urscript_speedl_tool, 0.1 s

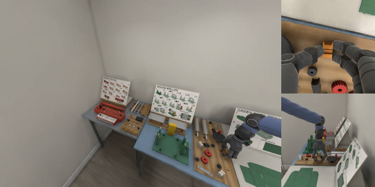R 658 796 357, 0 100 0, -26 0 -96, 15, tips 0 -20 176, 15 17 178, -15 17 178. Base. Camera 828, 0 56 83, 100 1 0

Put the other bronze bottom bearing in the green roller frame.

speedl(in_tool([-0.008, 0.002, -0.084, 0.00, 0.00, 0.00]), a=5)
rq_move(255)
set_thumb([0.000, 0.000, 0.000])
set_index([0.000, 0.000, 0.000])
set_middle([0.000, 0.000, 0.000])
set_base([0.000, 0.000, 0.00])
